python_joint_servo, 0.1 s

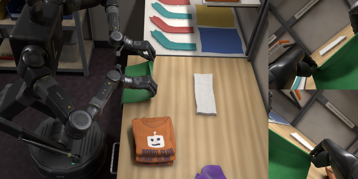R joints 67 44 -84 117 -6 -66 85, 563 -122 889, 58 5 -81, 81 9 58, 0, tips 17 40 124, 22 52 126, 3 45 123, -13 47 122, -28 49 110. L joints 86 41 -106 118 -3 -71 101, 552 102 891, 57 -6 -82, -81 9 -57, 0, tips 13 -40 125, 21 -52 126, 2 -53 127, -13 -47 122, -28 -49 109. Torso joints 248. Base. Camera 511 -1157 2009, -3 68 -74, 100 4 0
right.servo_j([1.175, 0.773, -1.468, 2.035, -0.099, -1.156, 1.487])
right.gripper.move(0.000)
right.move_thumb(0.017, 0.040, 0.124)
right.move_index(0.022, 0.052, 0.126)
right.move_middle(0.003, 0.045, 0.123)
right.move_ring(-0.013, 0.047, 0.122)
right.move_little(-0.028, 0.049, 0.110)
left.servo_j([1.499, 0.708, -1.854, 2.060, -0.051, -1.233, 1.759])
left.gripper.move(0.000)
left.move_thumb(0.013, -0.040, 0.125)
left.move_index(0.021, -0.052, 0.126)
left.move_middle(0.002, -0.053, 0.127)
left.move_ring(-0.013, -0.047, 0.122)
left.move_little(-0.028, -0.049, 0.109)
torso.move(0.248)
base.move(0.000, 0.000, 0.000)

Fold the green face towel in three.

right.servo_j([1.133, 0.741, -1.472, 1.926, -0.202, -1.078, 1.535])
right.move_thumb(0.022, 0.082, 0.097)
right.move_index(0.017, 0.023, 0.111)
right.move_middle(0.005, 0.038, 0.118)
right.move_little(-0.028, 0.050, 0.110)
left.servo_j([1.443, 0.677, -1.868, 1.955, -0.169, -1.186, 1.819])
left.move_thumb(0.022, -0.086, 0.096)
left.move_index(0.018, -0.024, 0.111)
left.move_middle(0.005, -0.037, 0.118)
torso.move(0.249)
